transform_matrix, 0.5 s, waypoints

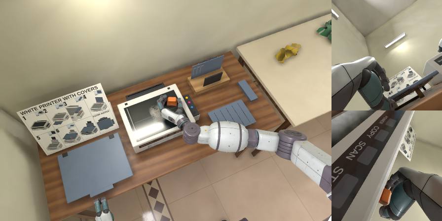R 799 -6 150, 82 -53 -22, 54 84 0, 55, tips 21 20 153, 30 95 154, 6 96 154. L 508 518 74, 96 -5 -27, -27 1 -96, 16, tips 21 -9 153, 29 -44 130, 7 -47 128. Base. Camera 241 284 1251, 42 -19 -89, -44 -90 -1
right matrix: -0.185 0.539 0.822 0.799 0.121 0.842 -0.526 -0.006 -0.975 0.002 -0.220 0.150; gripper: 0.055; thumb: 0.021 0.020 0.153; index: 0.030 0.095 0.154; middle: 0.006 0.096 0.154
left matrix: -0.055 -0.266 0.963 0.508 -0.998 0.013 -0.053 0.518 0.002 -0.964 -0.266 0.074; gripper: 0.016; thumb: 0.021 -0.009 0.153; index: 0.029 -0.044 0.130; middle: 0.007 -0.047 0.128
base: 0.000 0.000 0.000

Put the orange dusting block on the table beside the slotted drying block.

right matrix: -0.185 0.539 0.821 0.799 0.121 0.842 -0.526 -0.006 -0.975 0.002 -0.221 0.151; gripper: 0.074; thumb: 0.021 0.011 0.153; index: 0.029 0.105 0.154; middle: 0.006 0.106 0.154
left matrix: -0.055 -0.266 0.962 0.507 -0.998 0.013 -0.054 0.519 0.002 -0.964 -0.266 0.074
